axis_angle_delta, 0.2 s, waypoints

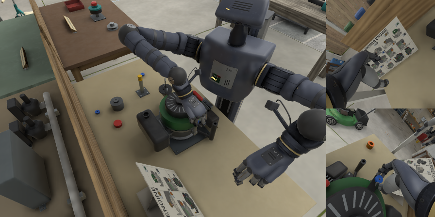R 378 31 955, 0 0 -100, 14 99 0, 20, tips 15 29 124, 24 63 125, 6 64 125, -10 41 57, -22 41 52. L 521 300 1072, 0 0 -100, -91 42 0, 58, tips 15 -10 125, 24 -83 126, 6 -83 125, -10 -40 66, -22 -39 60. Base. Camera 837 272 1639, -47 -44 -76, -65 76 -4

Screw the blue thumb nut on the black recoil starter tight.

right position: 0.0 0.0 0.0; rotation: 0.00 0.00 -1.00 34.4; gripper: 0.5; thumb: 0.2 1.0 -0.3; index: -0.2 -0.5 -0.2; middle: 0.0 -0.5 -0.2; ring: 0.0 0.1 -0.1; little: 0.0 0.1 -0.1
left position: 0.0 0.0 -0.1; rotation: -0.12 0.15 0.98 0.8; thumb: 0.0 0.0 -0.1; index: 0.0 0.0 0.0; middle: 0.0 -0.1 0.0; ring: 0.0 0.0 0.0; little: 0.0 0.0 0.0
base: 0.0 0.0 0.0
